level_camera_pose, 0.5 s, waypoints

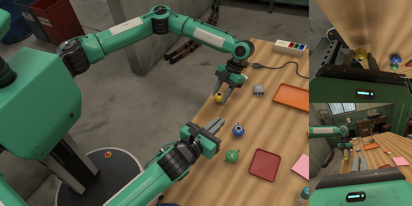R 74 622 449, 69 19 70, 71 0 -70, 4. L 119 780 695, -47 84 -29, 52 0 -85, 44. Camera 829, -15 73 66, 98 20 0
R519656362569519570571500430004 L530695424453584471552500415044

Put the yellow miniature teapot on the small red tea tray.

R518657364569520570571499430000 L527683406458583464564500423034
